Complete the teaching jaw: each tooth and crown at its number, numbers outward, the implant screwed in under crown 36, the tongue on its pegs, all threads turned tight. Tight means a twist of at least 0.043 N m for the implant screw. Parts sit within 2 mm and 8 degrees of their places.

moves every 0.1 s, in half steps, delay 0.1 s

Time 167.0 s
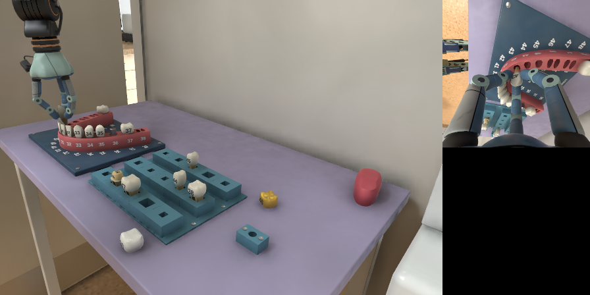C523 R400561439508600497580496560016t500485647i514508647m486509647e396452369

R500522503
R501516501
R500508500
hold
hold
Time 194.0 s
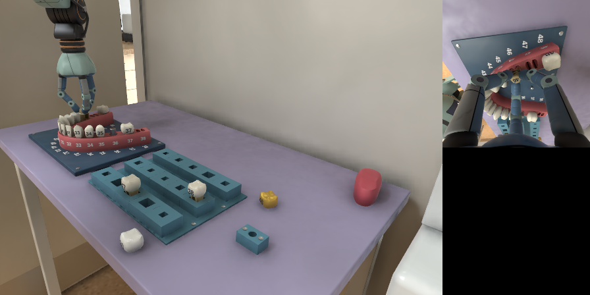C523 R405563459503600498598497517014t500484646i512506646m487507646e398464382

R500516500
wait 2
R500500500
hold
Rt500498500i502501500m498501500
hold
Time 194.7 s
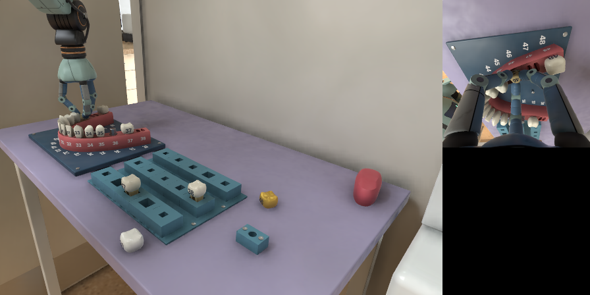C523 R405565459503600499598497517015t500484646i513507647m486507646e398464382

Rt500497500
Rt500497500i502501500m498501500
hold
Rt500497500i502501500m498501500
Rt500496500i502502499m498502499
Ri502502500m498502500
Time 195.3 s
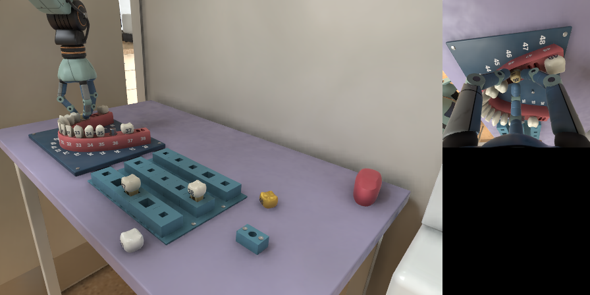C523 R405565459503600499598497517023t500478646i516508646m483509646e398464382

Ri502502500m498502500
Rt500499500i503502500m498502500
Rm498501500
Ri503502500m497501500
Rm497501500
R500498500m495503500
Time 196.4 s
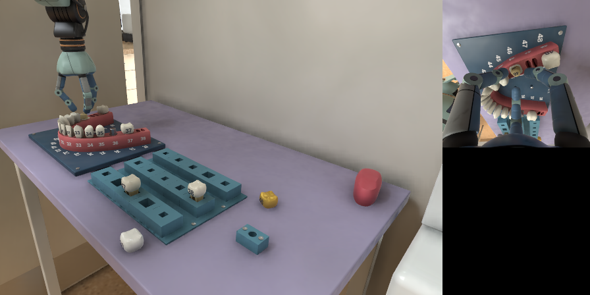C523 R406557458502600498598498519037t500476646i521512646m473515646e398461379

R532474447500470500500m495503500
R540488436500464500500m495503500
R543496430499464501500
R544500428499464501500
R544500428500464500500
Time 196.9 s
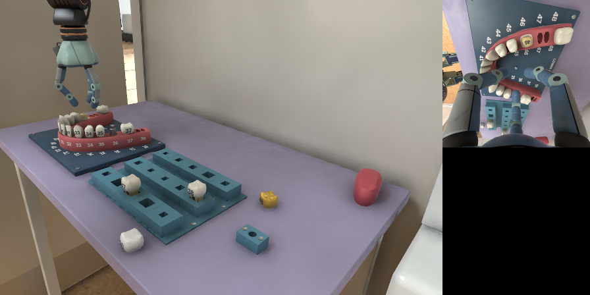C523 R415552442502600499588498547042t500476646i521512646m467519647e402450365

R543500430499464499500
R541498428497464500500
R543500430499464501500
R543500430500464500500
R543500430499464499500
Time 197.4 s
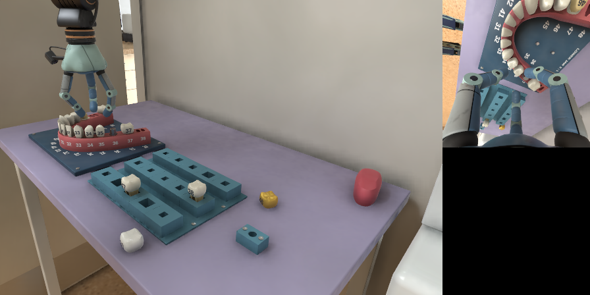C523 R427553423502600500567499574043t500476646i521512646m466519647e404443352

R543500430497464500500
R543500430497464500500
R543500430500462500500
R543498430500462500500
R543498430497464500500
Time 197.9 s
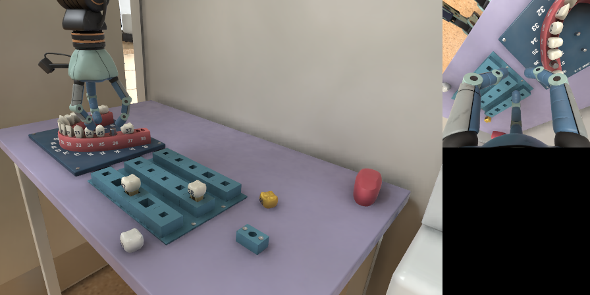C523 R438553404502600501537498593043t500476646i521512646m466519647e404439341

R543500430497464500500
R543500430499464499500
R543500430499464499500
R543502430499462499500
R541508431497464500500
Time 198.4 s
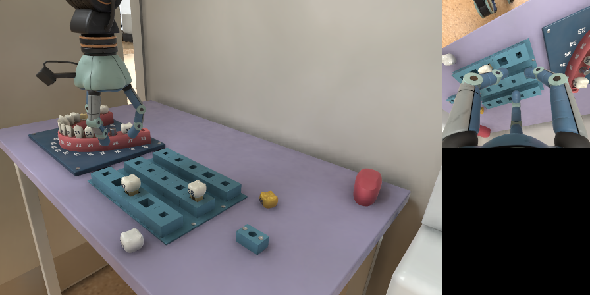C523 R450553384501600501504499600043t500476646i521512646m466519647e403437334

R541516434499464501500
R534532447500464500500
R523546461499468499500
R511552480499480499500
R504548496
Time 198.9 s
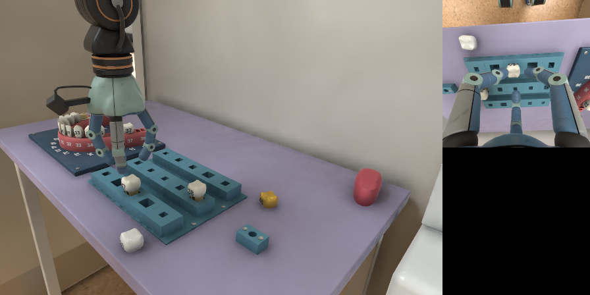C523 R458561370500600501473499596043t500476646i521512646m466519647e408438335

R501540499
R500526500499500499500
R500512500
hold
hold
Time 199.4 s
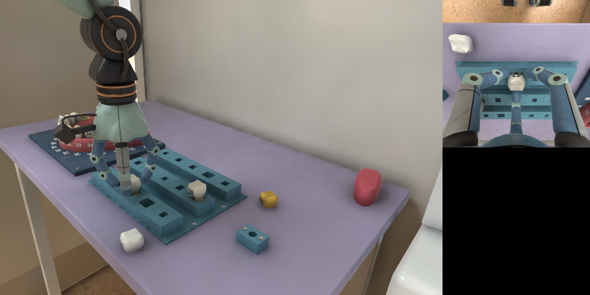C523 R459568370501600500471500596043t500476646i521512646m466519647e412440338

Rt500504501i497498501m504498501
hold
Rt500505500m504498500
Rt500504500i496497500m505497500
Ri496498499m505497499
Rt500502500m505497500
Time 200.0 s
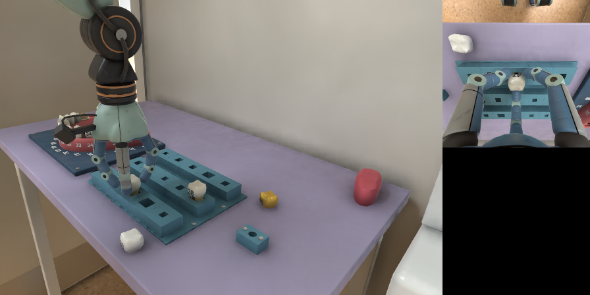C523 R459568370501600500471500596032t500481647i517510647m471517647e412440338

hold
Rt500501499m505497499
Rt500502499i497498500m506497499
Rt500502498i496498499m507496498
Rt500503498i495498499m507496498
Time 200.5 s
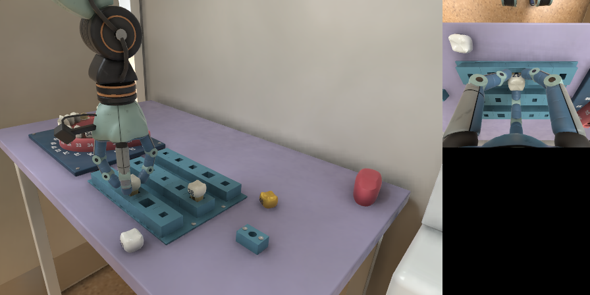C523 R459568370501600500471500596028t500482647i516509647m474515647e412440338

Rt500504498i494498498
R500498500
R500486500
R500470500
R500452500500506500500
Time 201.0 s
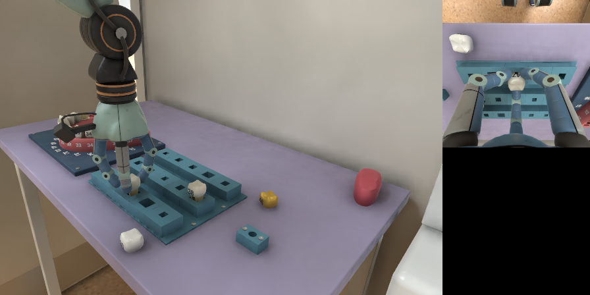C523 R459566370501600500471500596027t500483646i516508647m474515647e410439336

R497440503500512500500
R489436520500520500500
R478438540500526500500
R466458564499530501500
R458480581500530503500
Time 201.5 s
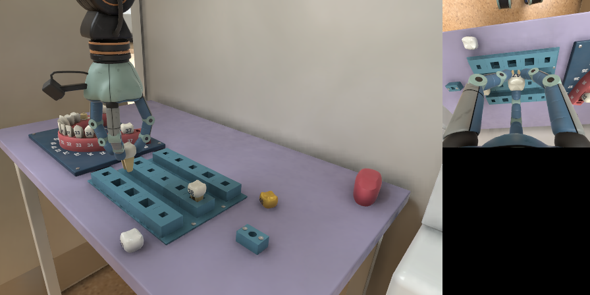C523 R455550376501600500488500599027t500483646i516508647m474515647e402436332

R454494591501530501500
R449500593501530501500
R449502593501528501500
R451502594501528501500
R449502596501530501500
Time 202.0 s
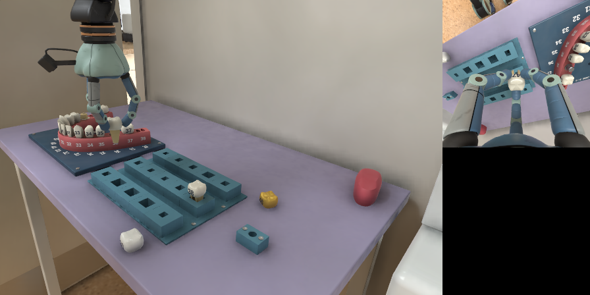C523 R442549401501600499516500599027t500483646i516508647m474515647e404439341

R449502596503530500500
R449502596503530500500
R449502596501528501500
R448504597501528501500
R451504594501530501500
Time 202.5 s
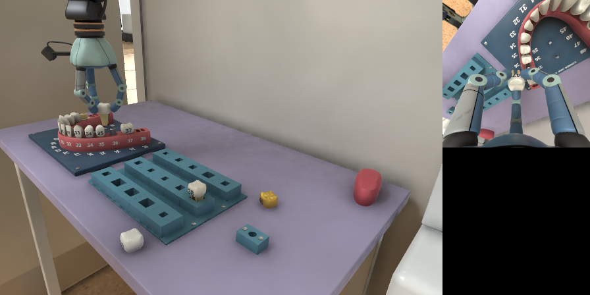C523 R428549427501600499543500590027t500483646i516508647m474515647e405446357

R451502594501530501500
R451500594503530500500
R451502594503528500500
R452502590503528500500
R459502577501530501500
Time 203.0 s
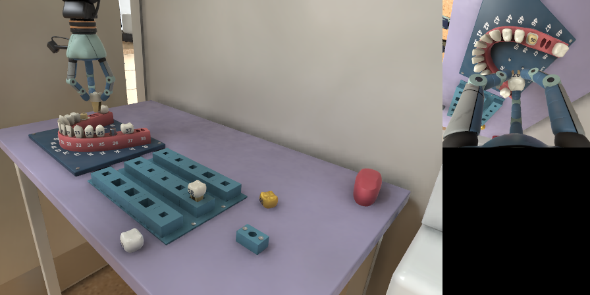C523 R415549453501600500567500574027t500483646i516508647m474515647e401458375

R466500564501530501500
R473500551503530500500
R480500539503526500500
R489500520501516501500
R497502506
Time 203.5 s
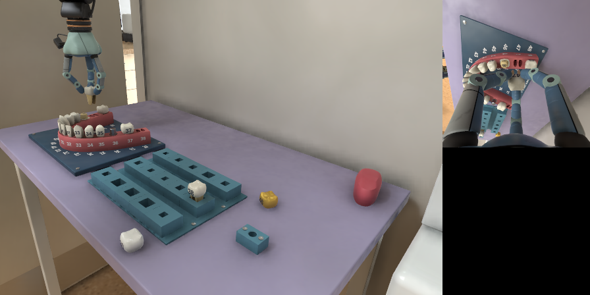C523 R407549467501600500584499555027t500483646i516508647m474515647e399466384

hold
hold
hold
R501510499503500497500
R501522499506500497500
R500530497507500496500
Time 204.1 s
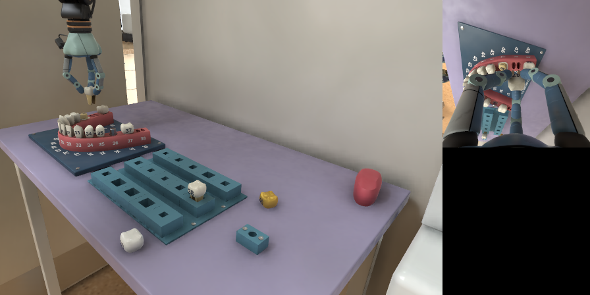C523 R407551467501600502584498554027t500483646i516508647m474515647e399466383

R501534499506502497500
R500536500
R500536500
R500532500
R500528500
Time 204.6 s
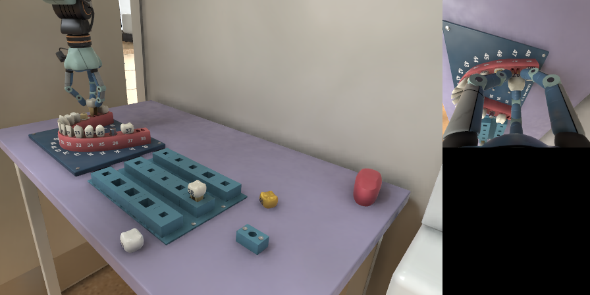C523 R407560467503600505585495553027t500483646i516508647m474515647e399467384

R500522500
R500516500
R500508500
hold
hold
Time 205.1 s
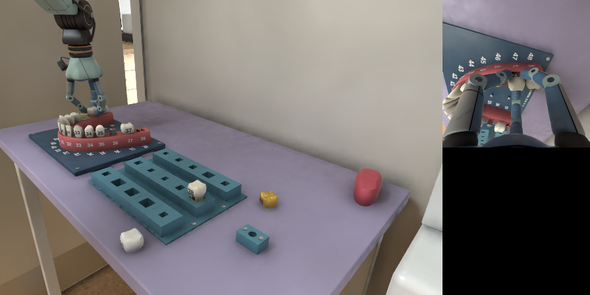C523 R407564467503600505585495553027t500483646i516508647m474515647e399468385

hold
Rt500496499i503502500m496502500
hold
Rt500496499m497502499
Rt500495500i503502499m496502499
Rt500497501i503502500m496503500
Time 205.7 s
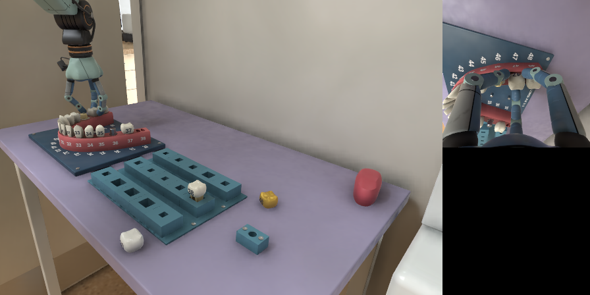C523 R407564467503600505585495553035t500478645i518510647m471517647e399468385

Ri503502500m495503500
Rt500499501
Rm498501500
hold
hold
R500484500
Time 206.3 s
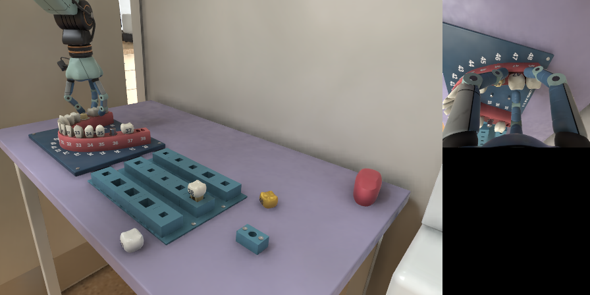C523 R407564467503600505585495553043t500475646i521512647m466520647e399468385

R501468499
R504454496500496500500
R510448487500490500500
R526460467500484500500
R543476447499476499500
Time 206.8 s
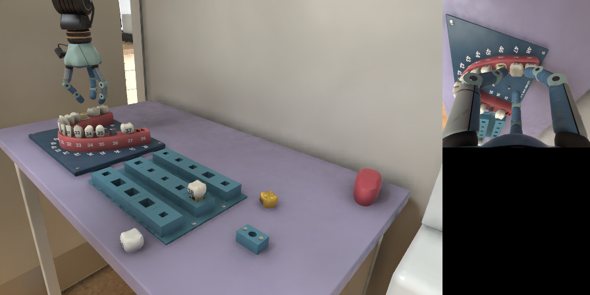C523 R410553464503600505581495559043t500475646i521512647m466520647e400462380

R557490432499472499500
R564498422497472500500
R565500418497474500500
R568498418497474500500
R569500417497472500500
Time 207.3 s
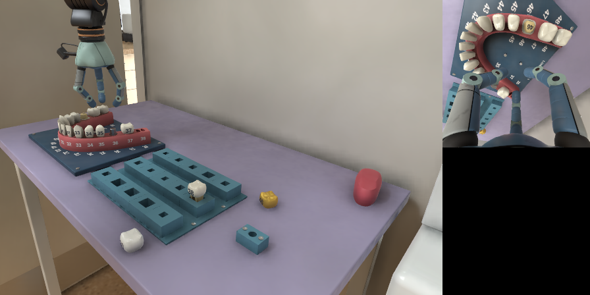C523 R427552443502600505563495578043t500475646i521512647m466520647e406451365

R566500420499472499500
R565500418499472499500
R566500417496472499500
R566500420496474499500
R568500421499474499500
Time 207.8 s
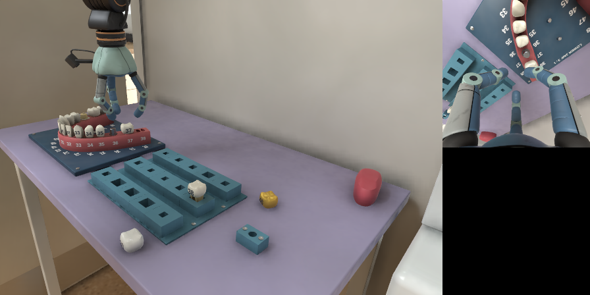C523 R445552420501600504540496591043t500475646i521512647m466520647e410445353

R569500417499472499500
R566498417497472500500
R566500420496472499500
R566500420497474497500
R566500420497474497500
